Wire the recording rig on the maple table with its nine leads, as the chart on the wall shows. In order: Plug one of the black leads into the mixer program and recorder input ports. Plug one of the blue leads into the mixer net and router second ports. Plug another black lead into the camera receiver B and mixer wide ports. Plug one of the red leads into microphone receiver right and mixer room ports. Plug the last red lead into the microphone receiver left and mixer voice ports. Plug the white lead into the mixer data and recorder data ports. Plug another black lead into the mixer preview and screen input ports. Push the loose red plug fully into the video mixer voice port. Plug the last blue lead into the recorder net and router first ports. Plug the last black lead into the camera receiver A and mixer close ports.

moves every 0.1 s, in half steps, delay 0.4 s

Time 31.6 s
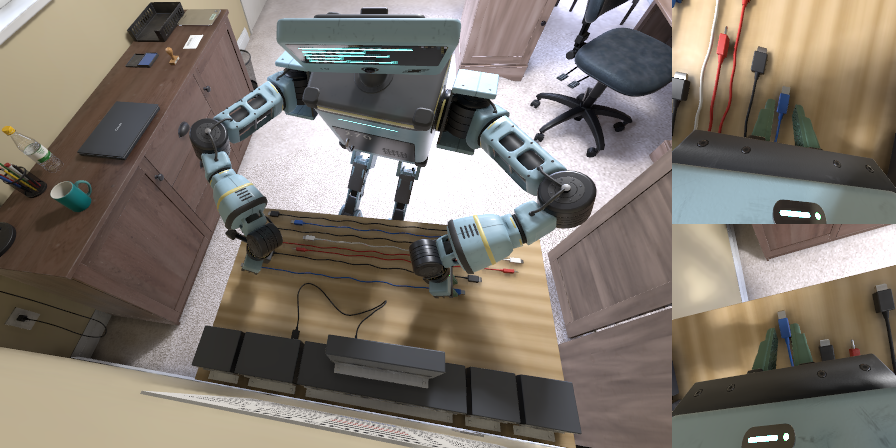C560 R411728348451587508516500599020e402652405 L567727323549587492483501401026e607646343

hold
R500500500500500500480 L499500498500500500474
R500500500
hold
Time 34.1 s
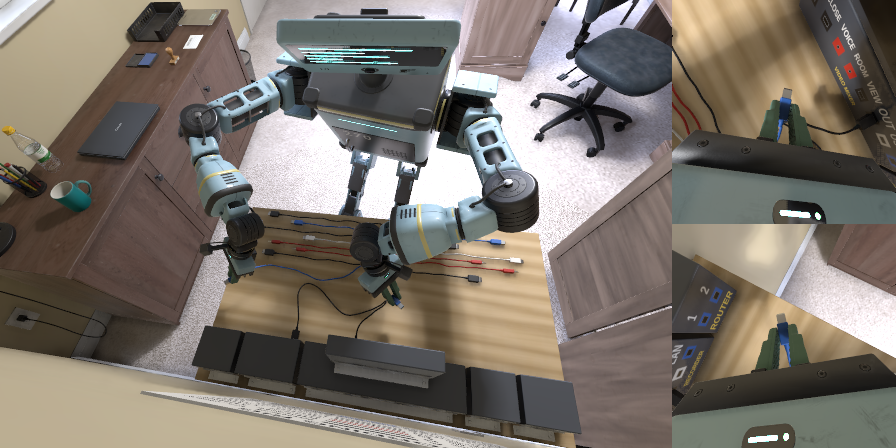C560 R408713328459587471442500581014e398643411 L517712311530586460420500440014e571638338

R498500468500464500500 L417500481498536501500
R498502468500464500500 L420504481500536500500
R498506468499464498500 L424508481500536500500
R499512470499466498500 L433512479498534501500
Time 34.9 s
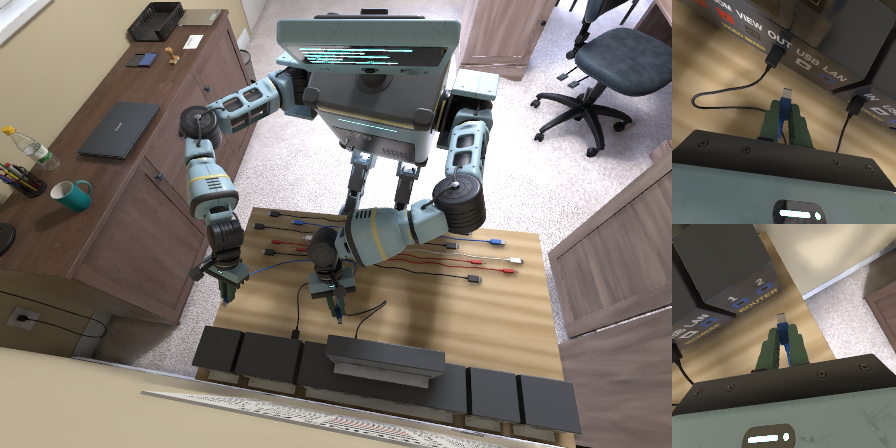C560 R407713314481587454407500538014e397647411 L480712303505587450400501492014e550644341

R500512490498490501500 L491514489
hold
R500500500500500500500
hold
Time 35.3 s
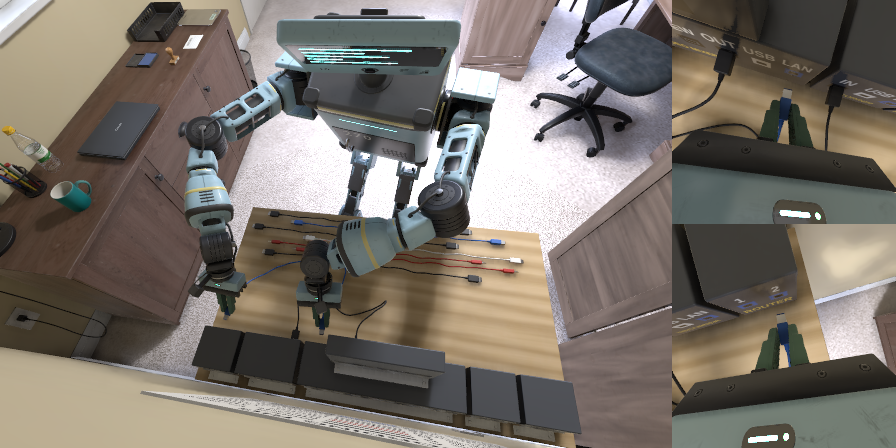C560 R406720307491587451402500518014e399654407 L471719297494587450401501513014e546650342

hold
R493498491 L504498489497502500500
R488496481 L508498478
R491498482 L507498479
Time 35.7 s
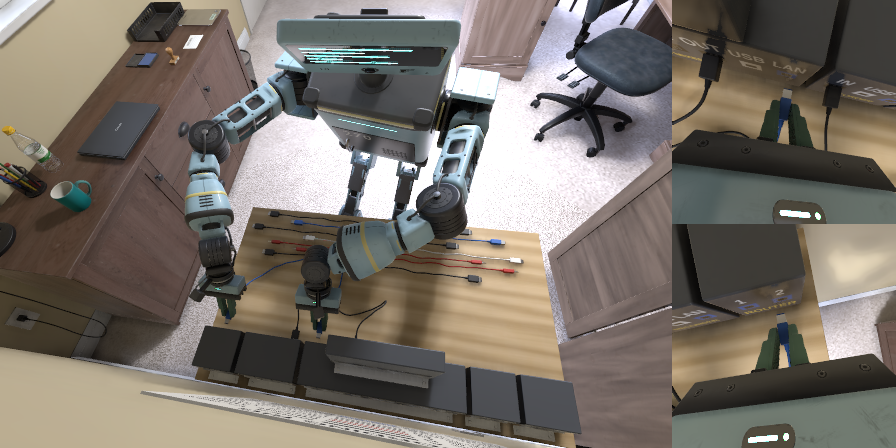C560 R406721306492587451401499515014e400654407 L470720297493587451401500515014e546651342

R496500485 L502500486
R497500487 L497500487
R498500484 L496500485
R496500482 L499500483
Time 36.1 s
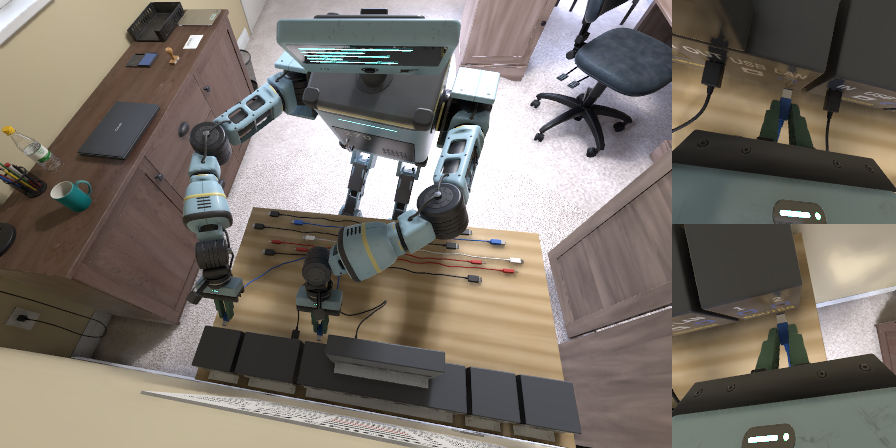C560 R404721303492587451401500515014e402655405 L471720294492586450401500516014e547651342

R497498480 L500500480
R496498475497500500500 L498500474
R498498474 L498500474
R497500477 L498500474
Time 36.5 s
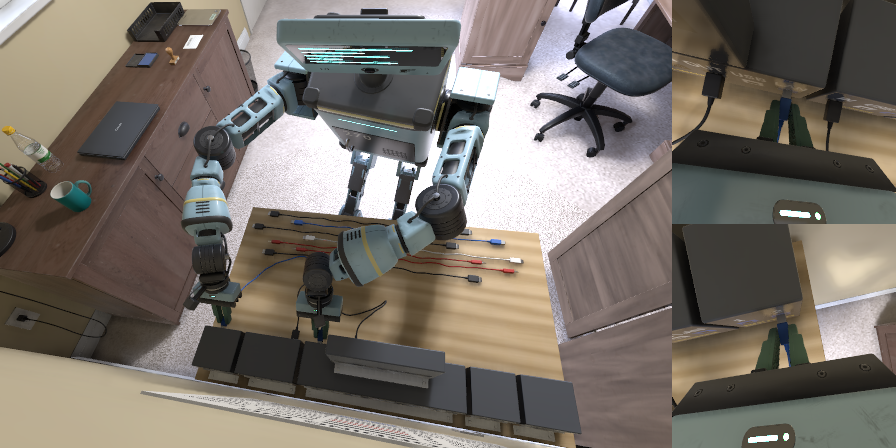C560 R404721301492587451401499516014e404656403 L471720291492586450401500516014e546652342

L501500484
R501498494 L501500494
R501498504 L502500503
R502498506 L502500506
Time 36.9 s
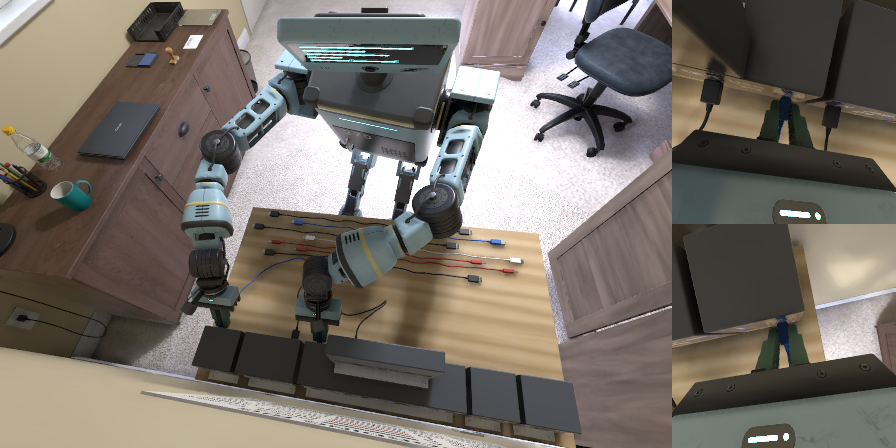C560 R403721298492588452401500516014e408658400 L471720289493587451401501516014e544653343

hold
R502498503
hold
R502498503502500499517 L502500503502500499517
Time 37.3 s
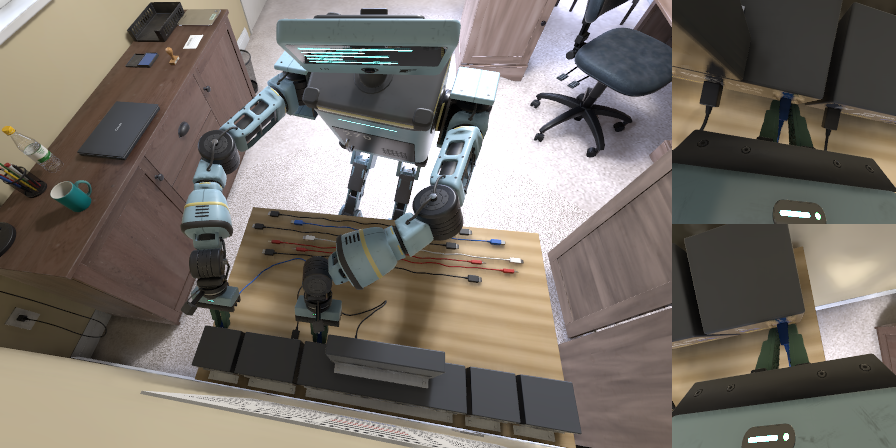C560 R403721298492587451401500516014e406657401 L471720289492586450401500516014e545652342

hold
hold
hold
R498498501 L500496503
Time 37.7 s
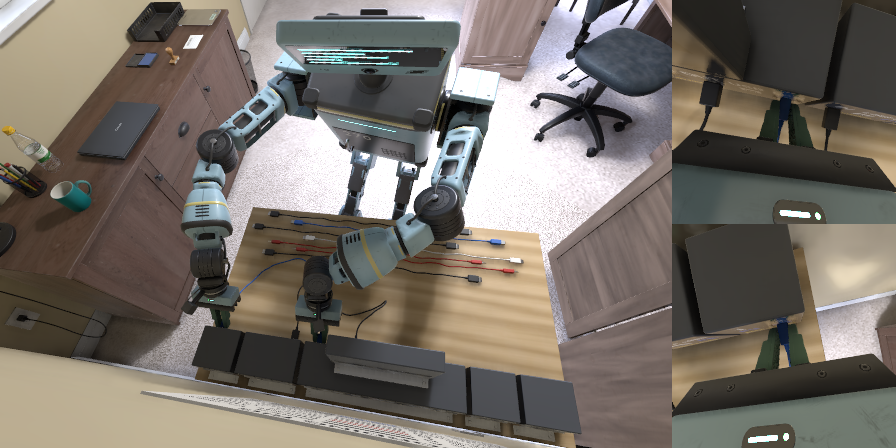C560 R403721299492587451401500516018e406657401 L471720289492586450401500516016e545652342

R501482512 L501480512
R502462526498502501500 L504462522500498500500
R495454549500512500500 L510456535500490500500e510456500
R489460567502524499500 L514460545500480500500e507458502
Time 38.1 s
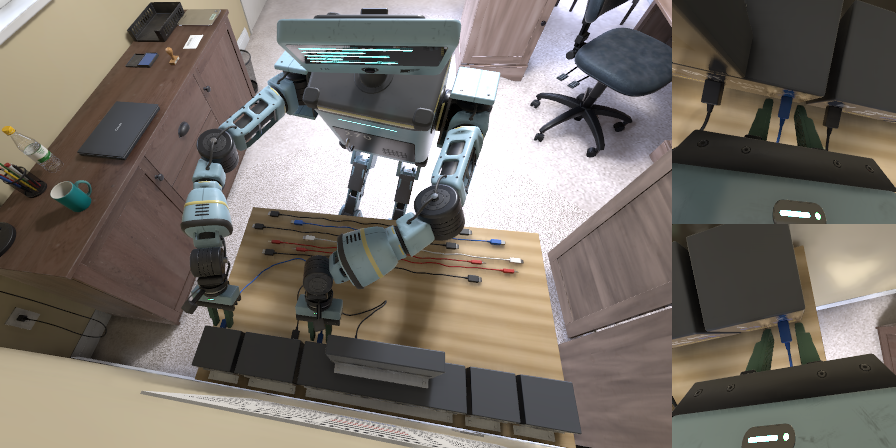C560 R404721299492587451401500516031e406657402 L471720289492586450401500516031e545652342

R485472572500534500500 L519470544500476500500
R484484571500536500500 L521482540500474500500
R483490569503536500500 L520490535500472500500
R482490568503538500500e479474534 L517492535500472500500
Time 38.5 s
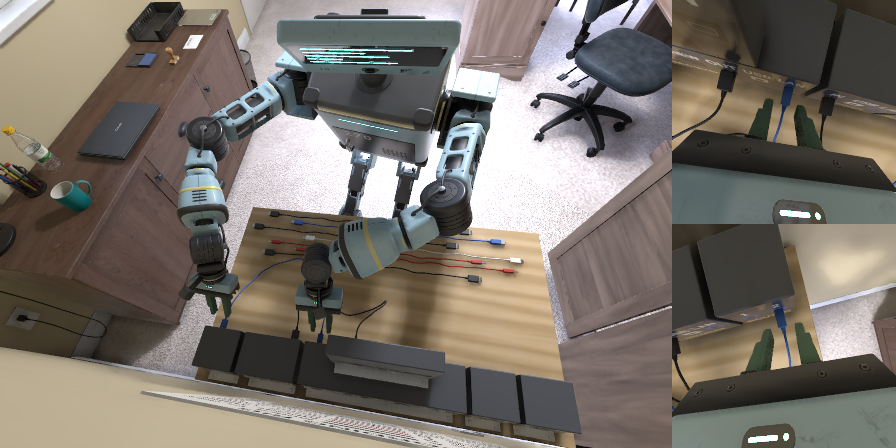C560 R403713307489587451402500522031e400651407 L473712295495586450401500511031e547646342

R482492568500538500500e481476535 L518494536500472500500e494494502
R482492568500538500500 L518494536500472500500e494490502
R482494568502538499500e491488517 L520492535502474499500e494488505
R482490565500536500500e485492529 L519490534500474500500
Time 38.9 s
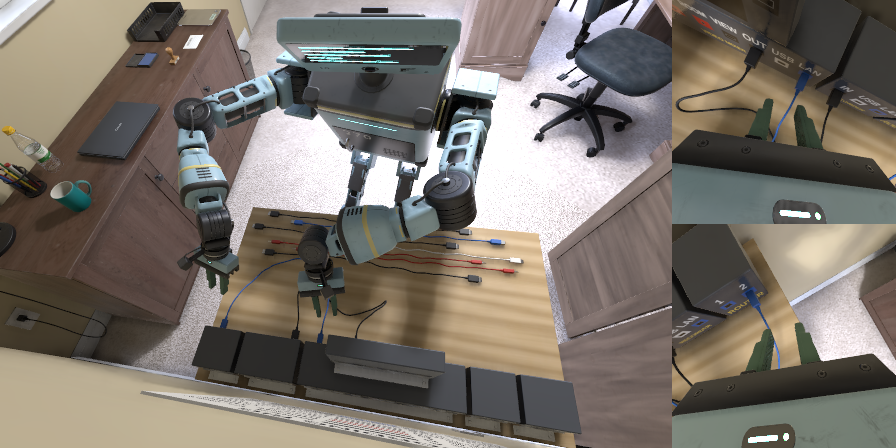C560 R399709324474587457414500551031e391642419 L478708305506586450401500488031e548640343

R484496571502536499500 L520496535500472500500
R485488565500536500500 L516490533500474500500
R488494553501530502500 L515496529502480499500
R491496537503522500500 L510496520500484500500
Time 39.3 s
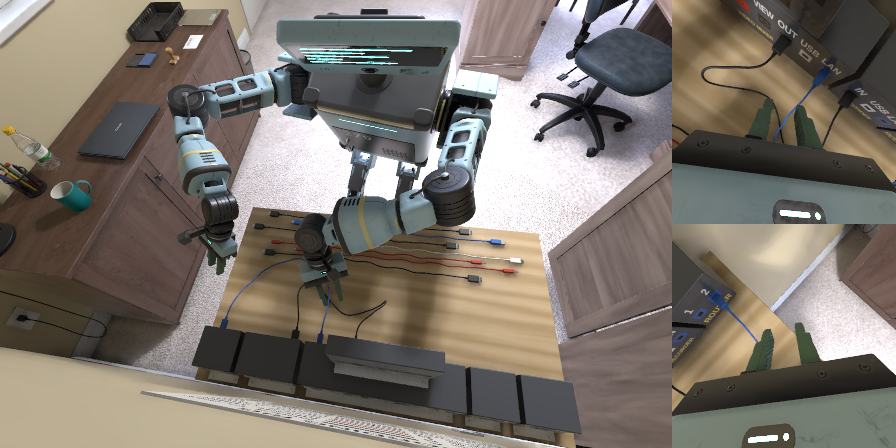C560 R396707337465587465429500571031e388639425 L482707312515586452405500470031e547638343

R495498519 L505498509
R498500504500502500500
R500500500 L500502500502500499500
hold
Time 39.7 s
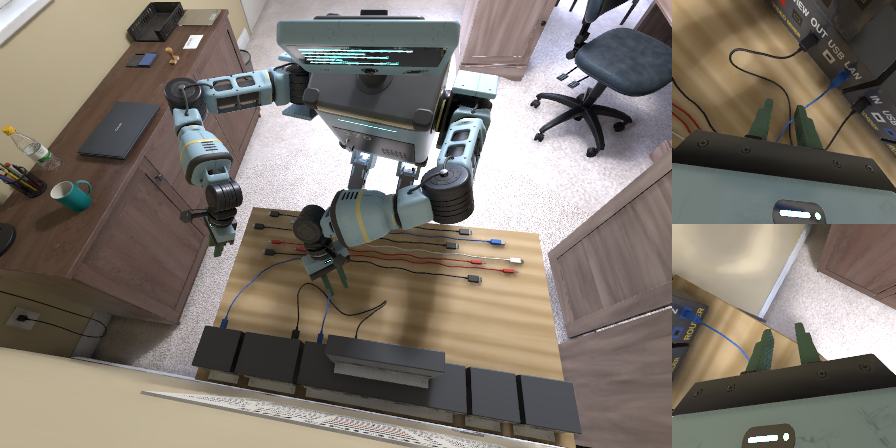C560 R393705351457587475450500587031e384638432 L485705319524586455412500452031e546637344

L500500500
hold
B499502501
B499507504
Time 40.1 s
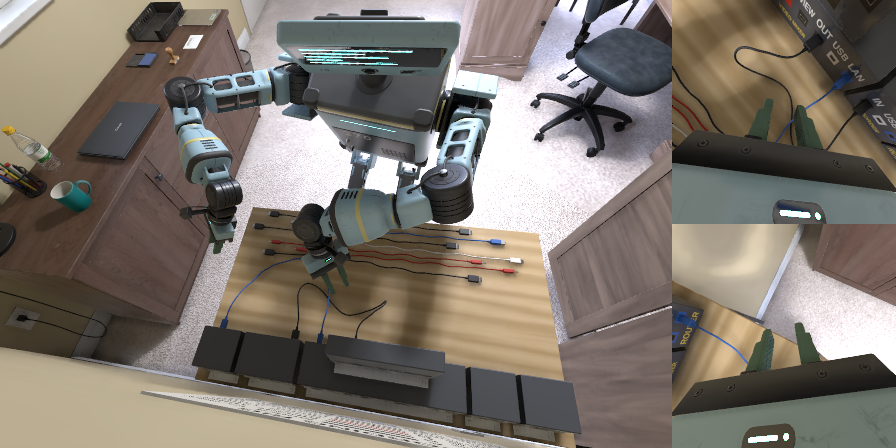C560 R393705352456587476451500587031e384638433 L485705319525586456413500452031e546637344

L503500500 B499513507
B498517509
B497522512
B497526514
B496529515
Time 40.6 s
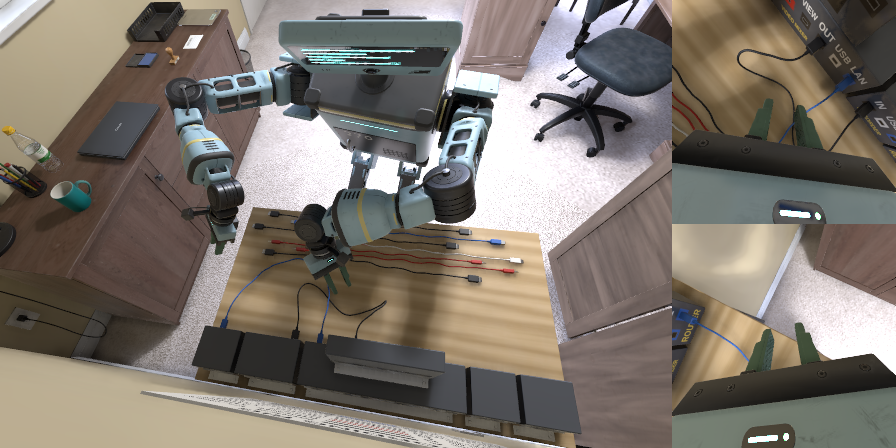C560 R395705351457587475450500587031e386638432 L488705319525586456413500451031e548637344

B496531517
B496533518
B495535519
B495536519
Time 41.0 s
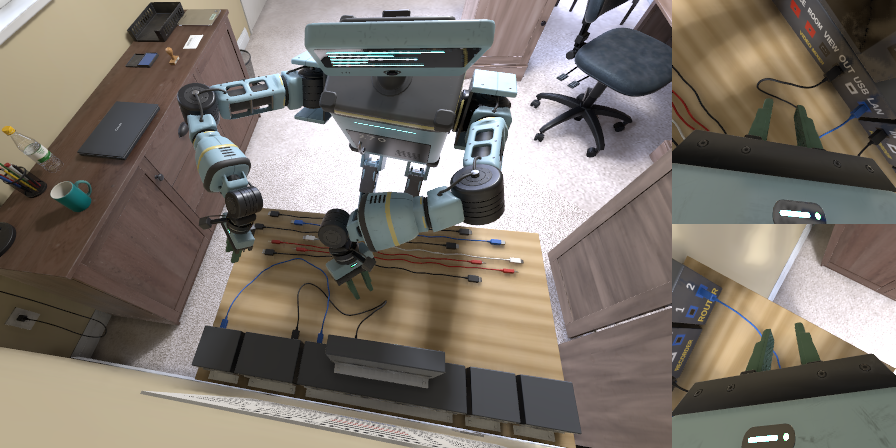C560 R412705342458587473446500584031e399638423 L506705314527586457415500447031e566637342

B495536520
B495535519
B496533518
B496531517
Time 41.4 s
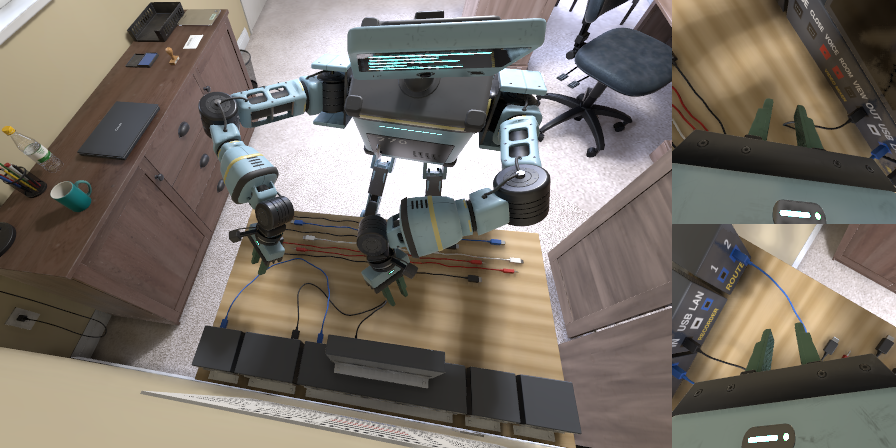C560 R434705332459587471441500581031e417638412 L530705310529586459418500442031e588637341

B496529516
B497525514
B497521512
B498517509
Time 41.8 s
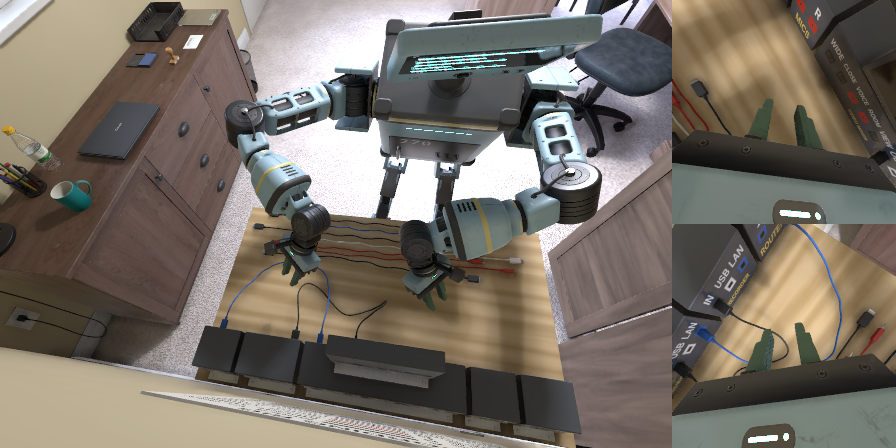C560 R456705324461587469437500578031e434638402 L553705307532586461422500438031e609637342

B499512506
B499507504
hold
hold
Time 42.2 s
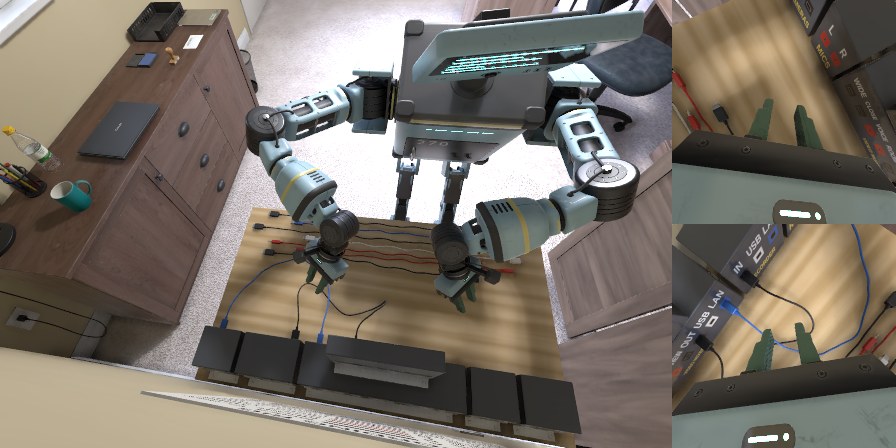C560 R470705319462587467434500575031e444638398 L568705306533586462424500435031e621637342

hold
hold
hold
hold
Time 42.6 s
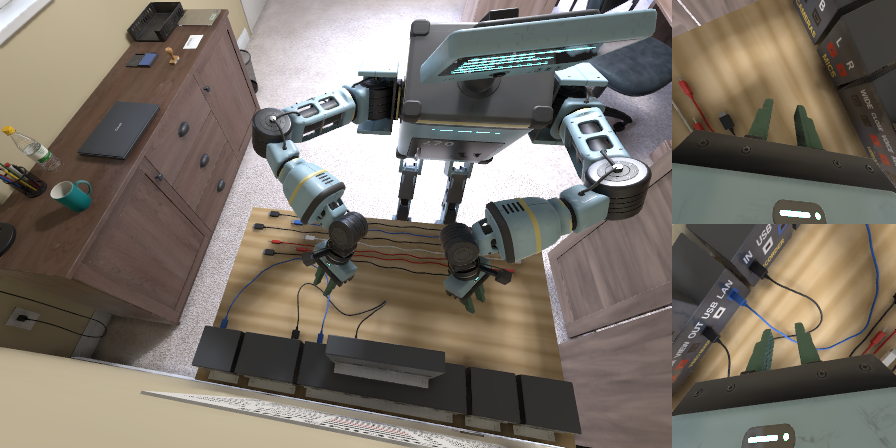C560 R474705318462587467434500575031e448638396 L571705306533586462425500434031e625637343

hold
R498500501
R489504511500508500500 L501504507500494500500
R474510522500516500500 L505510516500488500500
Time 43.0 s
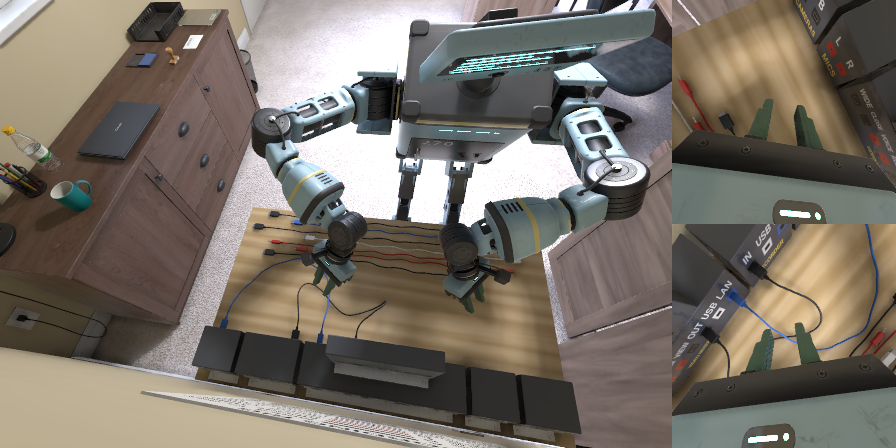C560 R474705318462587467433500575031e448638396 L571705306533586462425500434031e625637343

R460518536500524500500 L505514526500484500500
R448522548500530500500 L506518531500478500500
R445522550500532500500 L506520534500476500500
R445522550500534500500 L507520535500476500500
R445522550500534500500 L510520535500474500500
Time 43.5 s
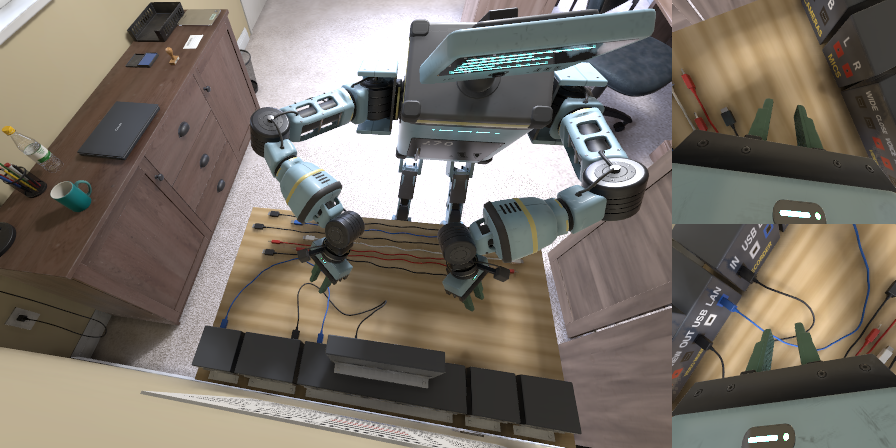C560 R470707322460587470440500580031e447639397 L572707309536586464429500430031e625637343

R445522550500534500500 L507522535500474500500
R446522552500534500500e483508534 L507520535500476500500
R446522552500532500500 L507520535500476500500
R446522552500532500500 L507520535500476500500
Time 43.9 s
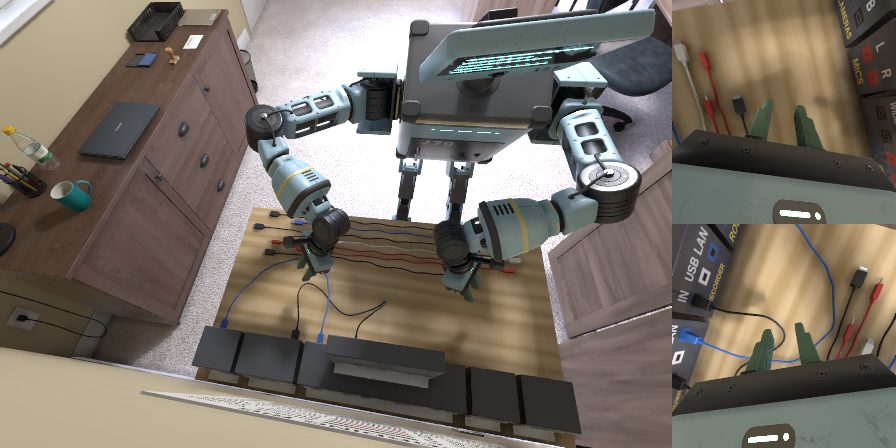C560 R458712333454587481462500592031e442642404 L574711316541586471443500418031e624640343

R446522552500534500500 L507520535500476500500
R445522550500534500500 L507520535500476500500
R448522548503532500500 L506520534500476500500
R459518539501526502500 L504516528500480500500
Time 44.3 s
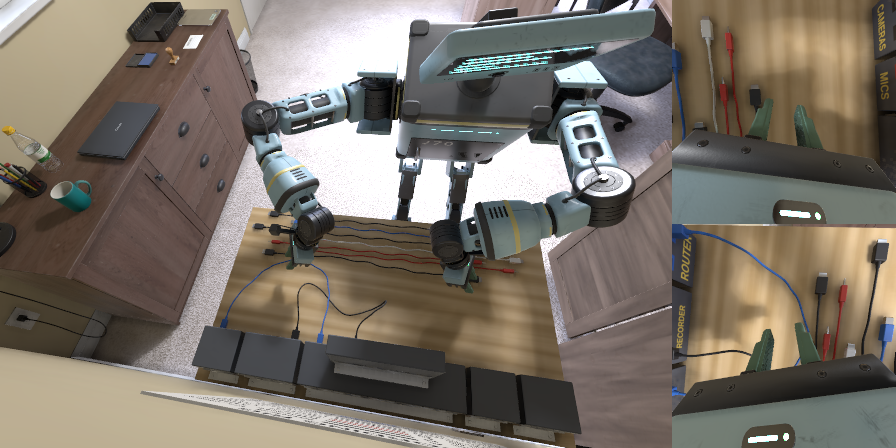C560 R444717346450587494490501599031e437646414 L576716325546586481462500408031e623644342

R472512529500520500500 L503510520500486500500
R487506515
R497502502 L501502502
R500500500
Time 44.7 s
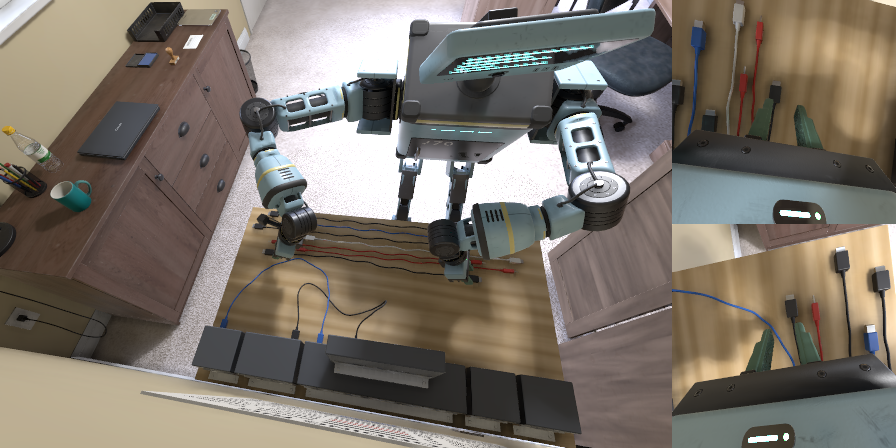C560 R434721355450587506511500599031e435649420 L577720331549586488477500403031e623646342

hold
R498500501 L503502500
R491508502 L508510501501498502500
R484518502 L517518499
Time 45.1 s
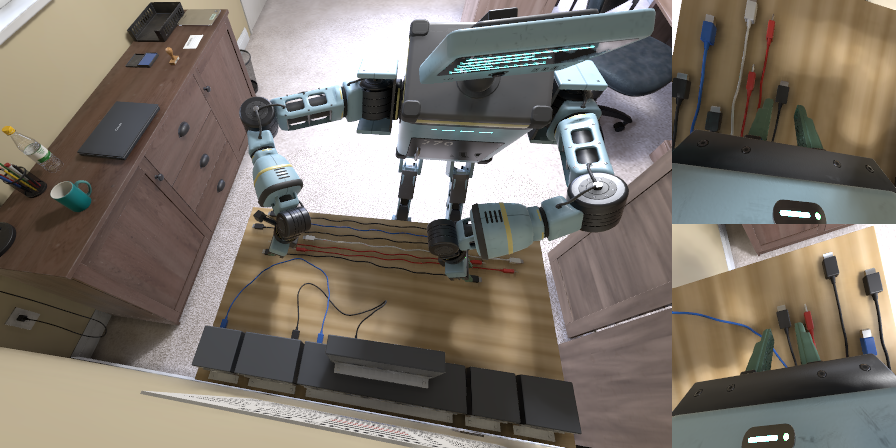C560 R431723358451587509518500598031e434650422 L577721333549586490481500402031e623647342

R477526503500498500500 L524526499500498500500
R472528504 L523530500500498500500
R481526505 L517528499
R491522502 L510524500
R496518501 L504518499
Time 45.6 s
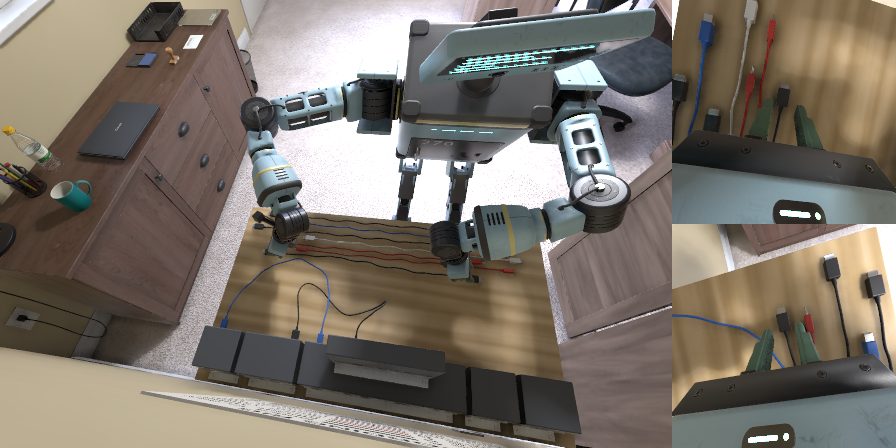C560 R430725359451587509518500598031e434651423 L579723333549587491482500402031e624648341

R497514500 L502514499
R497508500
hold
hold
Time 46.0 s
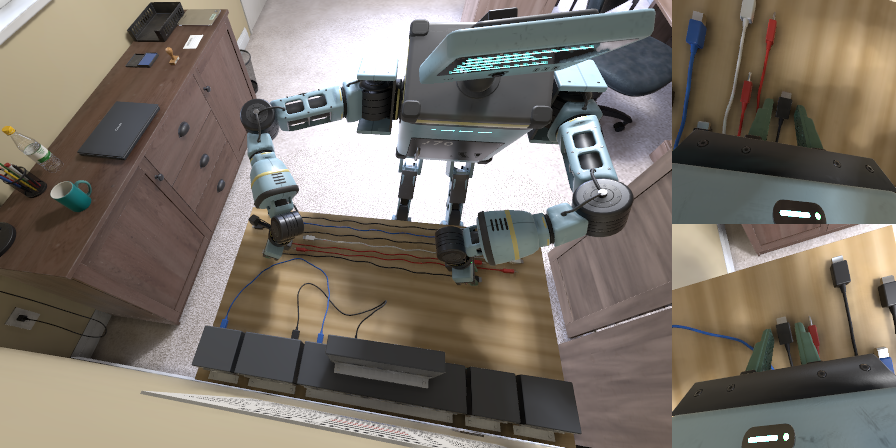C560 R426730359451587508517500599031e434653424 L583729333549587492483500401031e627652341

R500500500500500500469 L500500500500500500469
hold
hold
hold
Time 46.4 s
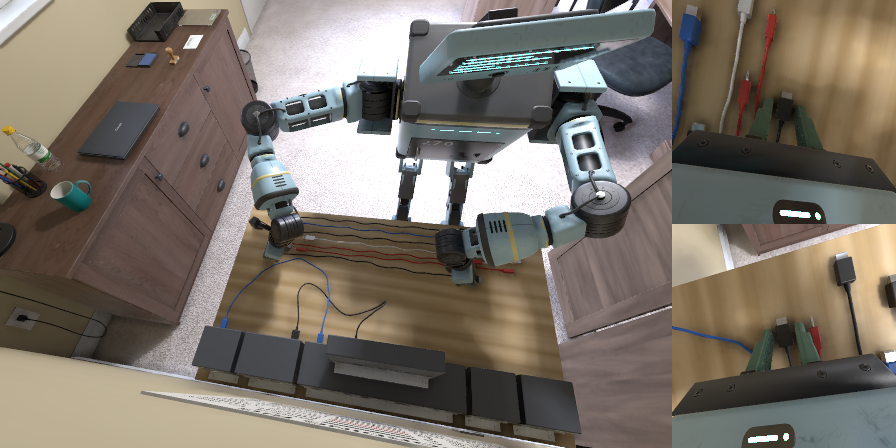C560 R425732360451587508517500599031e434653423 L583731333549587492483500401031e627653341

hold
hold
R511484494500496500500 L502484496500502500500
R521466488500492500500 L503466490500506500500e506472501
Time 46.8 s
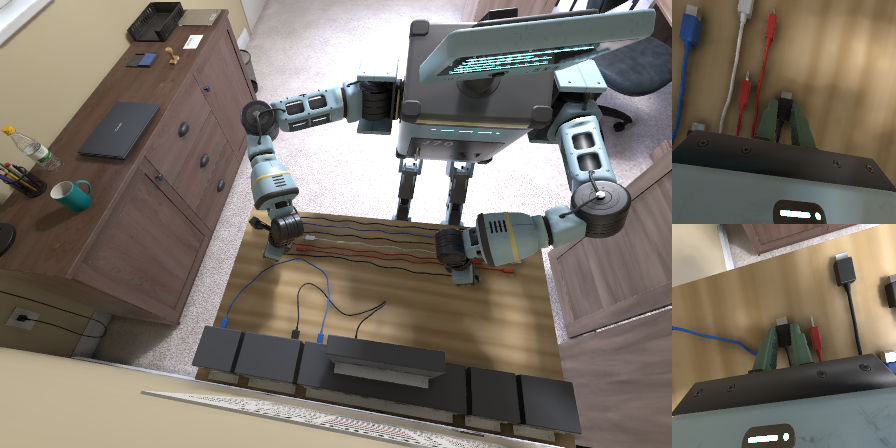C560 R425732359451587508517500599019e434653423 L583731333549587492483500401019e627653341

R532446480500488500500 L506448485500512500500e511460501
R543438474500484500500 L506438482500516500500e517458502
R557448466500482500500 L506446475500518500500e515462503
R568464460500478500500 L509464470502522499500
R577476455500474500500 L511478466500524500500
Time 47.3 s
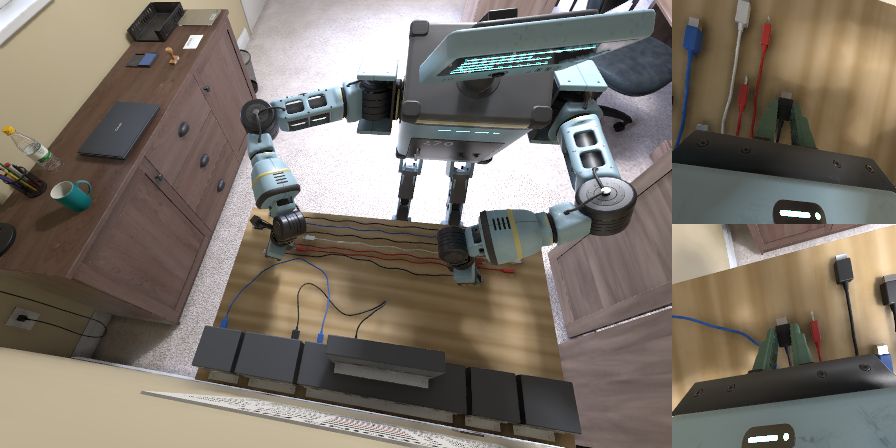C560 R428727358451587506513500599019e434652423 L584726331549587490479500402019e628650341

R584486455500472500500 L511486466500526500500
R590486450500472500500 L510486464500530500500
R593490448500470500500 L512488460500530500500
R597492445500470500500 L512490460500530500500
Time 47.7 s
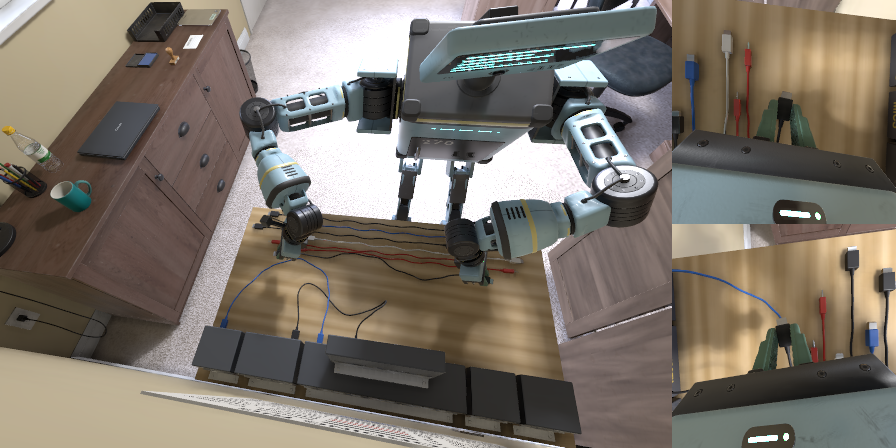C560 R441717350450587498497500600019e435648418 L586716326547587483465500407019e631642341

R597494445500470500500 L512494463500530500500
R595494446499468498500 L512494463498530501500
R596496448499468498500e548492438 L511494461498530501500
R598496447500470500500e553490438 L511496461500530500500
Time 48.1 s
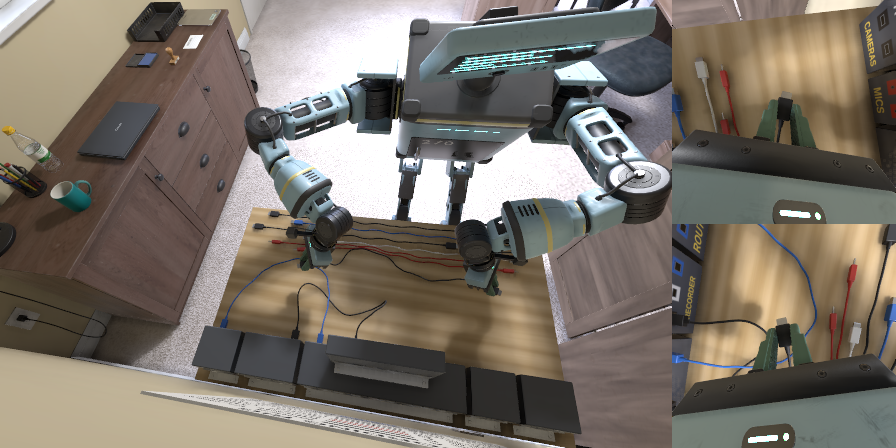C560 R464714337452586486472500596019e443645401 L588713316541587472442500418019e638639341

R598496447500470500500e557492440 L512498463500530500500
R598496447500468500500e557494446 L512498463500530500500
R596496448499468498500e559496449 L512496463500530500500
R598496447499470498500 L511496461501532502500
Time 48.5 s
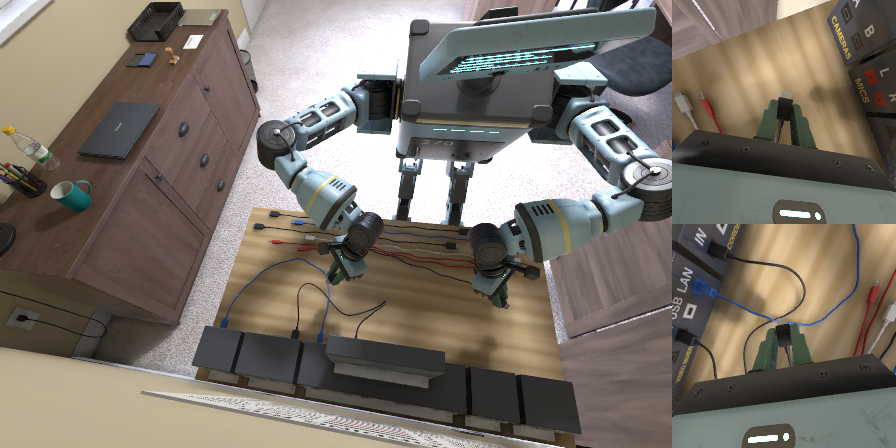C560 R486713325457587475450500587019e454643387 L591712308533587463425500434019e644638342

R598496447500470500500 L509496463501532502500
R598498447500468500500 L512498463500530500500
R598498447499468498500 L512500463500530500500
R598500447499468498500 L509500463500532500500
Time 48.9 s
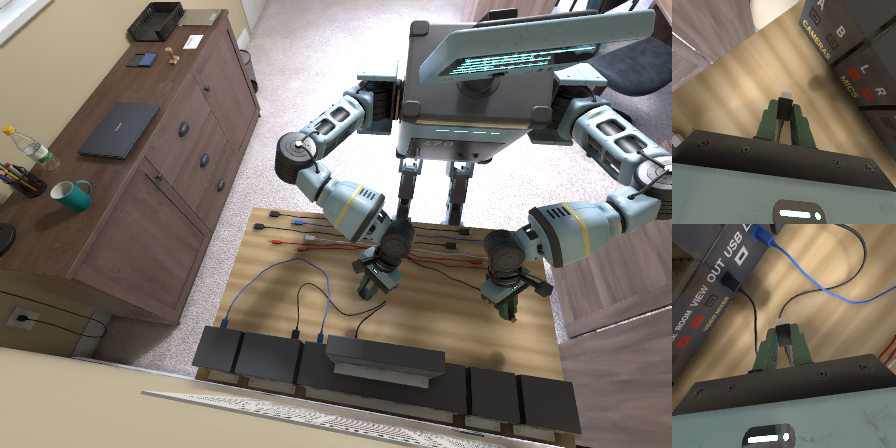C560 R505712314463587466433500574019e464642378 L593711301524587457413500451019e649637342

R595502446499468498500 L509502463498532501500
R582502452500472500500 L507504467498526501500
R566504461500476500500 L506506472500522500500
R557506463499478498500 L505508474500522500500
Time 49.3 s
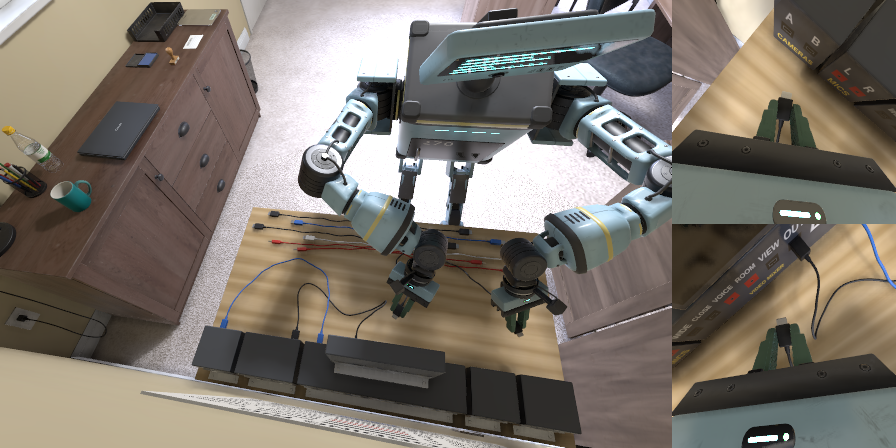C560 R527712302472587459417500556019e479644369 L595711292513587453404500473019e655638343

R553512461499476498500 L505512474500522500500
R546524462498476501500 L501524469500524500500
R538534461498476501500 L500534467500526500500
R527532466499478498500 L499532473500520500500
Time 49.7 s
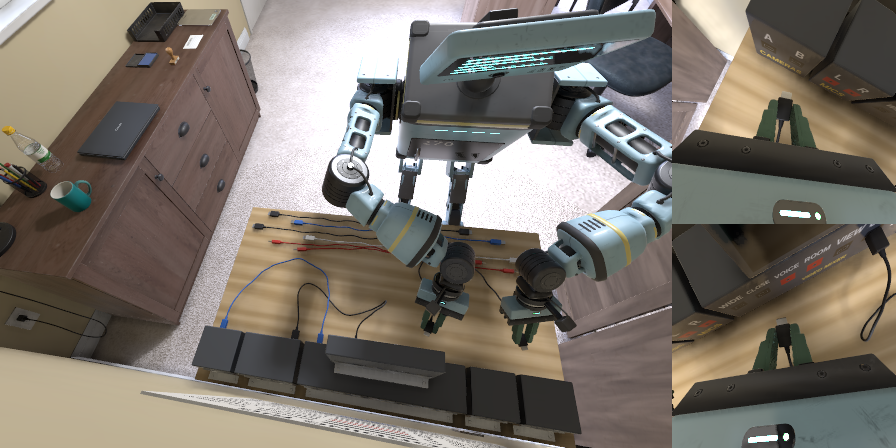C560 R546713291483587454407500536019e496648362 L596712284502587450400500495019e661640344

R516522475499484498500 L500522480500514500500
R507512489 L498512491500508500500
R502504499500498500500
R500500500
